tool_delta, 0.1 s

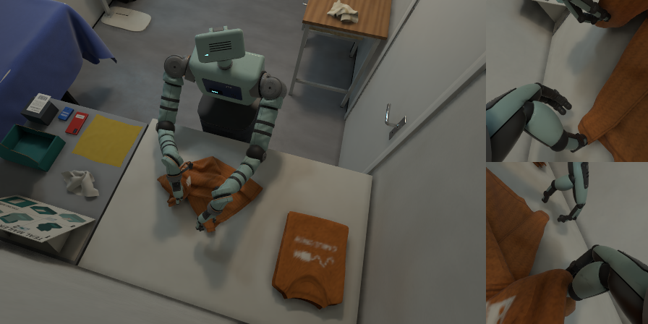R -280 1252 389, -13 98 -14, 20 -12 -97, 1, tips 10 30 105, 18 41 105, 3 45 106. L -145 1253 275, 12 97 -22, 89 0 46, 44, tips 13 -11 104, 18 -68 105, 3 -68 105. Base. Camera 1315, 1 91 42, 100 -1 0

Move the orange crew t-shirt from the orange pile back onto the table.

R500500500500500500499t510546470i497473482m502483490 L502499505500500500499t500500500i500500500m500499500
